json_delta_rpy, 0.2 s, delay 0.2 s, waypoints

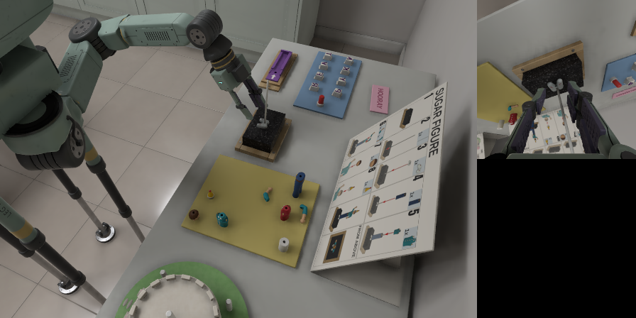R 565 362 103, 52 0 -85, 30 94 18, 39. Base. Camera 806 -278 758, -25 56 -79, 92 39 -2

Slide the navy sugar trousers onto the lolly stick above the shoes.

{"arm": {"position": {"x": -27.9, "y": -36.5, "z": 32.4}, "rotation": {"roll": 15.8, "pitch": 2.0, "yaw": -28.0}}, "base": {"forward": 0.0, "left": -0.4, "turn_left": 0.0}}
